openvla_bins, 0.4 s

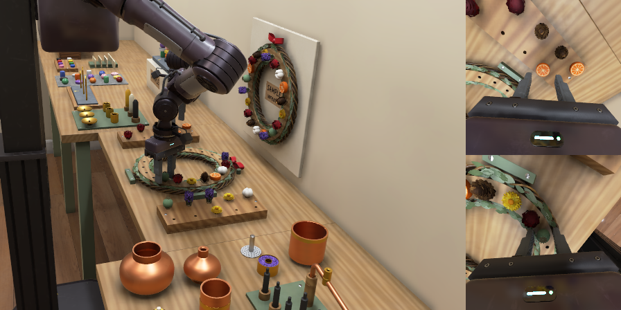R -193 61 1394, -7 91 40, -63 27 -73, 37. L -193 -125 1705, -7 91 40, 48 -32 82, 44. Base. Camera 664, 7 -91 -40

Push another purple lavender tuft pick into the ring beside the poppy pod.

141 94 95 128 128 128 85 128 128 128 128 128 128 102 128 128 128
